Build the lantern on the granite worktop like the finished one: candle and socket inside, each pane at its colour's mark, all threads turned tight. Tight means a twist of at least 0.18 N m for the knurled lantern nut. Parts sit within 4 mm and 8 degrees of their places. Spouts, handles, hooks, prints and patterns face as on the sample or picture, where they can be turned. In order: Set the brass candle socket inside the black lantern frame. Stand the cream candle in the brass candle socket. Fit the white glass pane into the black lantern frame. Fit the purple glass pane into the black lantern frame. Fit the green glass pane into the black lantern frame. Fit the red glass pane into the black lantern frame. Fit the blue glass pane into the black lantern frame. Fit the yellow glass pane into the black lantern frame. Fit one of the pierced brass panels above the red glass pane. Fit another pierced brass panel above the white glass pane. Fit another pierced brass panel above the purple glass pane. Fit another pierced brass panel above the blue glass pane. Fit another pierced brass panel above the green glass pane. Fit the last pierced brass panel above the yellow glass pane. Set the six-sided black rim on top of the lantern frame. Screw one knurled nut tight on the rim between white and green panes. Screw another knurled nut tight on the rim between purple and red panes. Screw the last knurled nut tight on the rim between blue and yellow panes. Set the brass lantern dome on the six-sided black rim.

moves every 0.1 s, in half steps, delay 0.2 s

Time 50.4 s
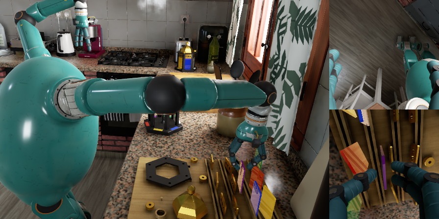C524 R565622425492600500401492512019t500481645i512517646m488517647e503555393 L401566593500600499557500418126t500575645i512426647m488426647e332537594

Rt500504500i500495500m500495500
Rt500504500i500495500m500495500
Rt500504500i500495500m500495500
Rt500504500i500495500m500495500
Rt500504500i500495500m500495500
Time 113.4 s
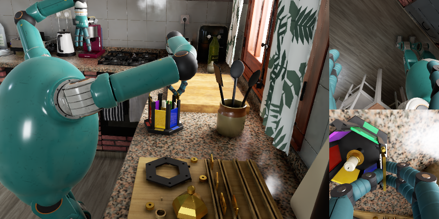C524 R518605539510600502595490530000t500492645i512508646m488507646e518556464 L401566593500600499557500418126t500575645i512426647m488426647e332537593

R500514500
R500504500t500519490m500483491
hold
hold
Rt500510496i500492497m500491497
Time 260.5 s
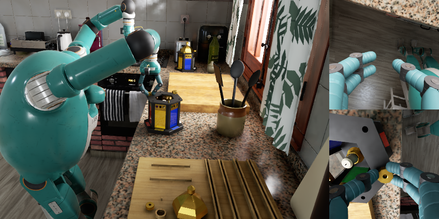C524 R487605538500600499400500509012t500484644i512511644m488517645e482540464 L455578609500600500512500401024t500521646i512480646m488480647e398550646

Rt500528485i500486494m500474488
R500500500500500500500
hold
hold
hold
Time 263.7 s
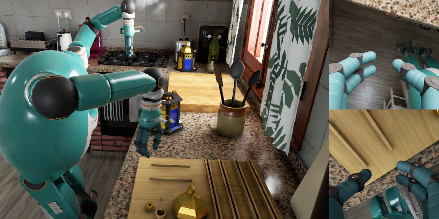C524 R493620435499600499447498415037t500472645i512526646m488526647e442554382 L455578610500600500512500401024t500521646i512480646m488480647e398550646

R507536387498472498500
R505530403498478500500
R505522427498486500500
R504512461
hold
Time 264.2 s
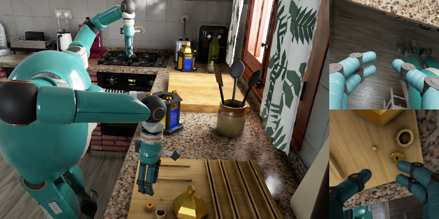C524 R495629404499600498472498404037t500472645i512527646m488526647e428555377 L455578610500600500512500401024t500521646i512480646m488480647e398550646

hold
hold
R500500500500498500500
R500504500t500504500i500497500m500497500
R498520500t500502500i500499500m500498500
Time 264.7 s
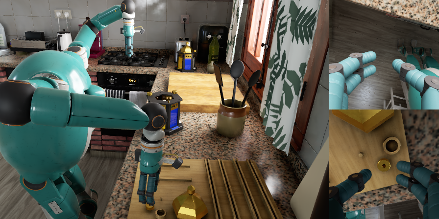C524 R495631400499600497474497403037t500472645i512527646m488526647e427555376 L455578610500600500512500401024t500521646i512480646m488480647e398550646

R496538502t500507498i500495499m500494498
R496542502t500501500i500499500m500499500
R498536500t500506499i500496500m500495499
R500520500t500499501i500500501m500501501
Rt500504500i500497500m500497500
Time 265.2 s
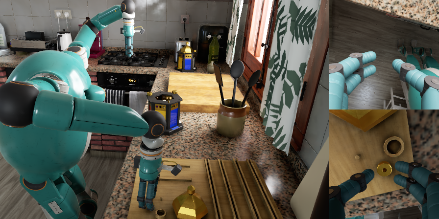C524 R495637400499600497475497403028t500477644i512523646m488522646e428556376 L455578610500600500512500401024t500521646i512480646m488480647e398550646

R500500500t500497501i500501501m500502501
hold
Rt500503500i500497500m500497500
Rt500504500i500495500m500495500
Ri500494500
Rt500504500i500495500m500495500
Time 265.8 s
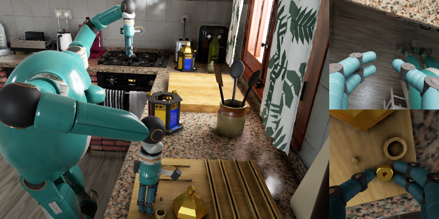C524 R495640400499600497475497403025t500479645i512522647m488520647e429556376 L455578610500600500512500401024t500521646i512480646m488480647e398550646

Rt500504500i500495500m500495500
Rt500499500i500495500m500499500
Rt500499500i500497500
Rt500506498i500496498m500495498
Rt500513496i500493497m500491497
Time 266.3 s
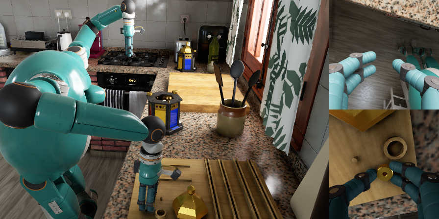C524 R494640400499600497475497403018t500481646i512515647m488516647e429556376 L455578610500600500512500401024t500521646i512480646m488480647e398550646

Rt500511497i500496498m500493498
Rt500510496i500494497m500492497
Rt500510496i500493497
hold
hold
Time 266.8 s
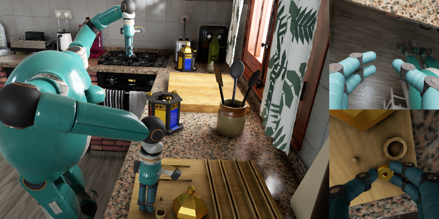C524 R495640400499600497475497403015t500483645i512515646m488515647e429556376 L455578610500600500512500401024t500521646i512480646m488480647e398550646

R500480504500498500500
R504460516500492500500
R507454552500474500500
R509458590500456500500
R513460609500440500500
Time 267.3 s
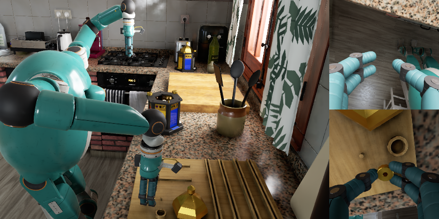C524 R495634402500600497480497402015t500483645i512515646m488515647e428556376 L455578610500600500512500401024t500521646i512480646m488480647e398550646

R513462615500430502500e563494524
R513462619500422502500e573494529
R513460617500416500500e576496539
R511466613500412502500e579496545
R513464613502408500500e575490551
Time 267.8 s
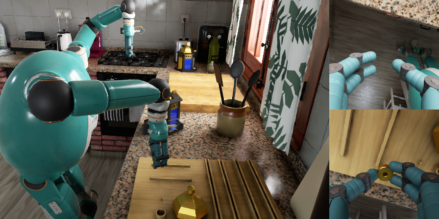C524 R498623433501600497543497410015t500483645i512515646m488515647e443555381 L455578610500600500512500401024t500521646i512480646m488480647e398550646

R513464611502408500500e574496555
R511466609500410500500t500510496i500492497m500491497e572494563
R511464609500410500500i500493498
R513466609500408502500
R513464613502408502500
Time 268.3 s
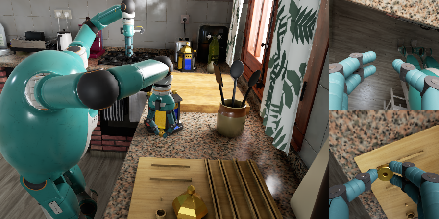C524 R502614464503600498597497474015t500483645i512515646m488515647e464554396 L455578610500600500512500401024t500521646i512480646m488480647e398550646

R513464615502412500500e557492593
R513462617500416498500e550488602
R513462617500422500500e542490606
R513462615502430500500e532490607
R510470608502442500500
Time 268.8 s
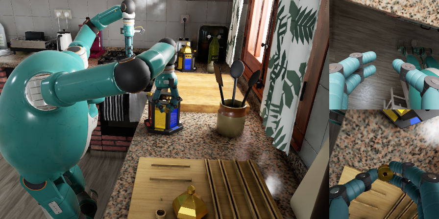C524 R505603495502600500584498554015t500483645i512515647m488515647e481552421 L455578610500600500512500401024t500521646i512480646m488480647e398550646

R508488582500460498500
R505508552500478498500
R504512524i500492497
R503504506502498500500
R500500498
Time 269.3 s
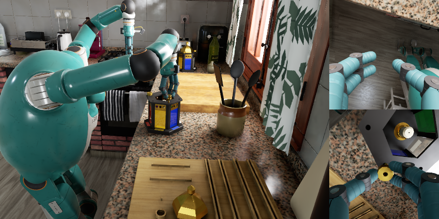C524 R508600518502600501556498583015t500483645i512515647m488515647e487551445 L455578610500600500512500401024t500521646i512480646m488480647e398550646

hold
hold
R500506500
R500512498
R500514498
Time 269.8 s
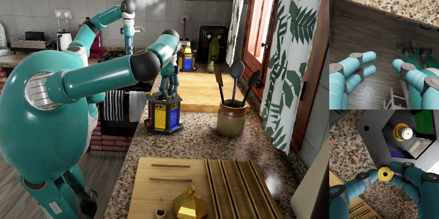C524 R508600518502600502556498583015t500483645i512515646m488515647e487552445 L455578610500600500512500401024t500521646i512480646m488480647e398550646

R500512500
R500514500
R500514500
hold
hold
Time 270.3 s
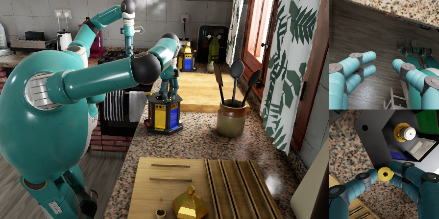C524 R508604518502600502556498583015t500483645i512515646m488515647e488554445 L455578610500600500512500401024t500521646i512480646m488480647e398550646

R500504500500546500500t500512495i500490497m500489496
R500504500500592500500t500514494i500489496m500488495
R500504502500608500500e495480507
R502504502500610502500m500488496
R502504502500610502500m500489496
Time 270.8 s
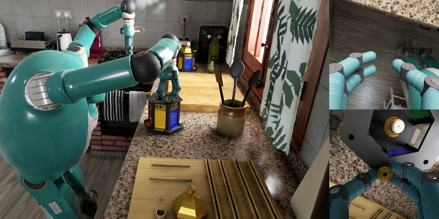C524 R508604518503600501586497551014t500484645i512515646m488515646e488553445 L455578610500600500512500401024t500521646i512480646m488480647e398550646

R502504502500610500500
R502504502500610500500e495480509
R502504502500610500500
R504504502500610500500
R504504500500610500500
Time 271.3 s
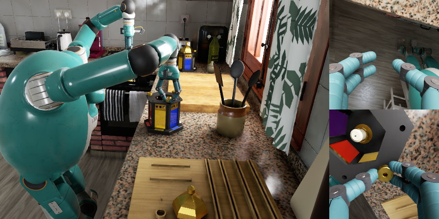C524 R508604518502600499589497454014t500484645i512514646m488515646e486548447 L455578610499600500512500401024t500521646i512480646m488480647e398550646

R504504500500610500500
R504504500500610500500e493480509
R504504500500610500500
R504504500500610500500
R504504498500612500500
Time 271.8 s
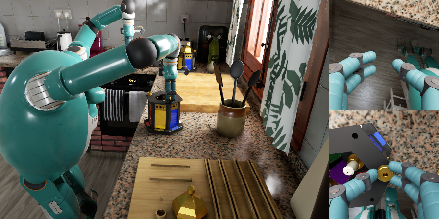C524 R508604518500600498507498400014t500484645i512514646m488515646e485543449 L455578610500600500512500401024t500521646i512480646m488480647e398550646

R504504498500610500500e490480503
R504504498500610500500
R504504498500610500500
R504504496500610500500
R502504496500610500500e486476501
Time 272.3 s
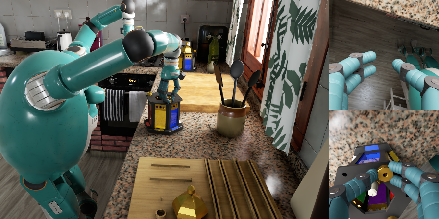C524 R509604518498600499418498443014t500484645i512514646m488515646e482538450 L455578610500600500512500401024t500521646i512480646m488480647e398550646

R502504496500610500500
R502504496500610500500
R502504496500610500500
R500504496500610500500e483472510
R500504498500610500500
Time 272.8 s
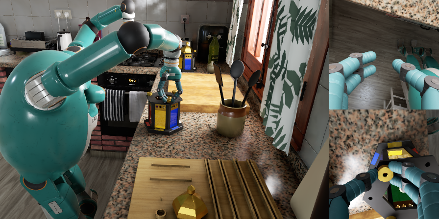C524 R509605518499600501409498541014t500484645i512514646m488515646e479532450 L455578610500600500512500401024t500521646i512480646m488480647e398550646

R500504498500608500500
R500504498500608500500
R500504498500602502500e480472520
R500504498500564502500
R500504498500524500500
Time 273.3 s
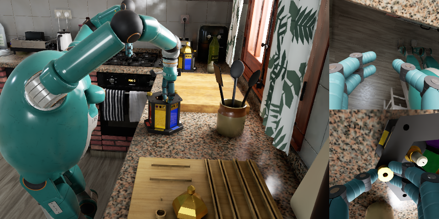C524 R508605518501600502486498599014t500484645i512514646m488515646e474525453 L455578610500600500512500401024t500521646i512480646m488480647e398550646

hold
hold
R502502500498498500500t500510496i500492497m500491497
R502500500496494500500t500503499i500497499m500497499
R502498502496494500500t500499500i500501500m500501500
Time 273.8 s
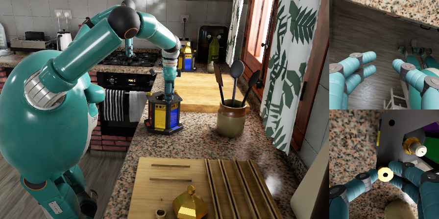C524 R508605518501600503506497600014t500484645i512515646m488515646e472522455 L455578610500600500512500401024t500521646i512480646m488480647e398549646

R502498502496486500500t500498500i500502500m500502500
R502498502498452500500t500497500i500503500m500503500
R502498500500416500500t500496500i500504500m500504500
R502500500500400500500t500495500i500507500m500507500
R500500500500396500500i500505500m500505500
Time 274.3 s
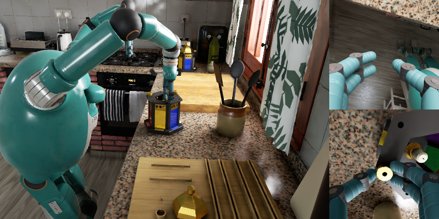C524 R509604518500600500479500598020t500480645i512517646m488517646e473524456 L455578610500600500512500401024t500521646i512480646m488480647e398549646

R500500500500394500500t500498500
R500500500500394500500
R500502500500396500500
R500500500500396500500e511518491
R500500500500396500500
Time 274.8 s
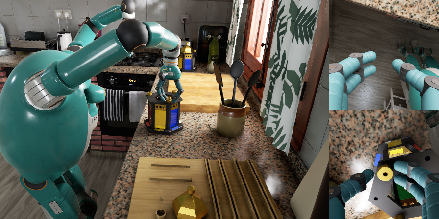C524 R509604518500600500407500536030t500476645i512523646m488523646e478531451 L455578610500600500512500401024t500521646i512480646m488480647e398549646

R498500502500396500500
R500500502500396500500
R500502500500396500500
R500502500502396500500e509518493
R500500500500396500500
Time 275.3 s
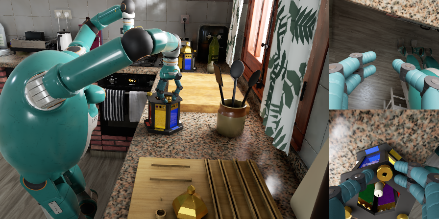C524 R509604518500600500418500442030t500476645i512523646m488523646e482537449 L455578610500600500512500401024t500521646i512480646m488480647e398550646

R500500500500396500500
R500500500500396500500
R500500500500396500500
R500500500500396500500e506514497
R500502500500394500500
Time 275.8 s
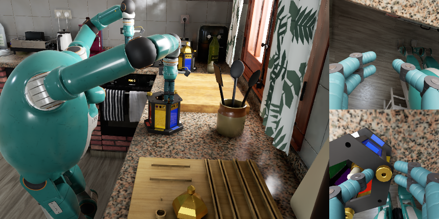C524 R509604518500600500503500400030t500476645i512523646m488523646e484543447 L455578610500600500512500401024t500521646i512480646m488480647e398550646

R498500500500394500500
R500500500500396500500
R500500500500396500500
R500502500500396500500e504512498
R500500500500396500500
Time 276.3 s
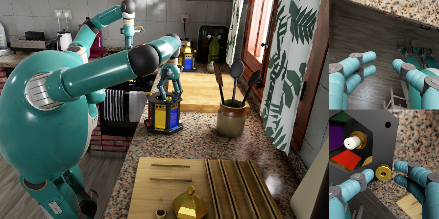C524 R509604518500600500585500448030t500476645i512523646m488523646e486548447 L455578610500600500512500401024t500521646i512480646m488480647e398550646

R500500500500396500500
R500502500500396500500
R500500500500396500500
R500500500500394500500e504510500
R500500500500396500500
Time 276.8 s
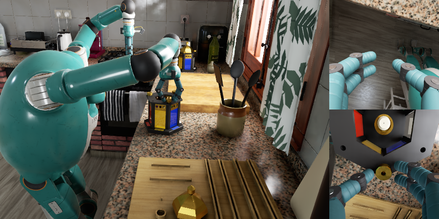C524 R509604518500600500591500542030t500476645i512523646m488523646e488552446 L455578610500600500512500401024t500521646i512480646m488480647e398550646

R500500500500404500500
R500500500500438500500
hold
hold
hold
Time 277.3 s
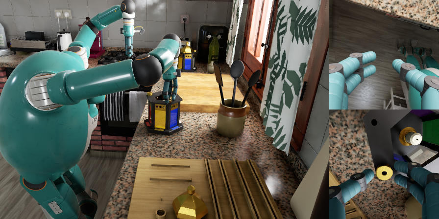C524 R509604518500600500536500593030t500476645i512523646m488523646e489555446 L455578610500600500512500401024t500521646i512480646m488480647e398550646

R500502500500502500500t500508500i500492500m500492500
R500504500500504500500t500511500i500488500m500489500
R500502498500506500500t500511500m500489500
R500500500500506500500t500501499i500500499m500500499
R500502500500506500500t500506496i500496497m500498498
R500502500500506500500t500512493i500492495m500494496
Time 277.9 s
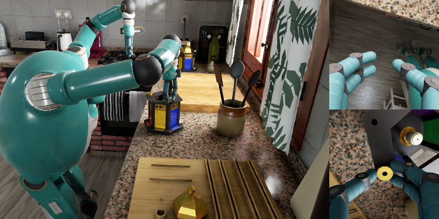C524 R509604518500600500538500592017t500482646i512517648m488516647e489555446 L455578610500600500512500401024t500521646i512480646m488480647e398550646

R500500500500506500500i500491496m500493497
R500498502500514500500t500514495i500489496m500491497
R500498502500550500500
R500498502500586500500
R500498502500604500500t500513495m500493498e494480501
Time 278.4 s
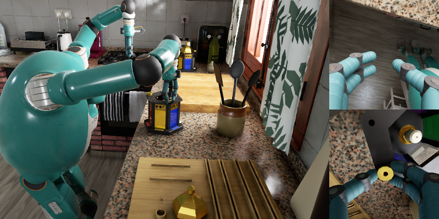C524 R508605517500600500545500589016t500483644i512517646m488515645e489555446 L455578610500600500512500401024t500521646i512480646m488480647e398550646

R502500502500608500500
R502500502500608500500
R502500502502608500500
R504500502502608500500
R504500502500608500500e492478503
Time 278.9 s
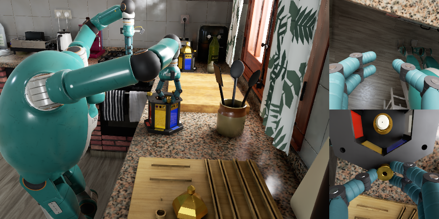C524 R508605518500600499598500517016t500483645i512516646m488514645e488552446 L455578610500600500512500401024t500521646i512480646m488480647e398550646

R504500502500610498500
R506500499500610498500
R506500499500608500500
R506500499500608500500
R506500497500608500500e490476503
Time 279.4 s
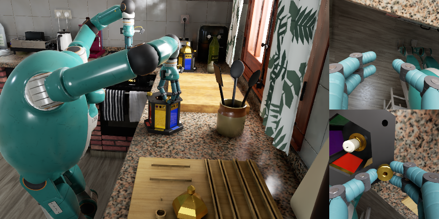C524 R508605518500600500566500425016t500483645i512516646m488514646e486547446 L455578610500600500512500401024t500521646i512480646m488480647e398550646

R506500497500608500500
R506500495500610500500
R506500495500610500500
R506500495498608500500
R503500494498608500500e487472509
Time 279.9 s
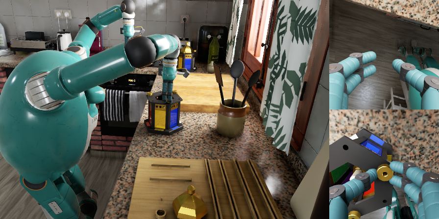C524 R508605518500600500471500404016t500483645i512516646m488514646e484542447 L455578610500600500512500401024t500521646i512480646m488480647e398550646

R503500494498610500500
R503500494500608500500
R501500494500608500500
R501500494498608500500
R499500494498608500500
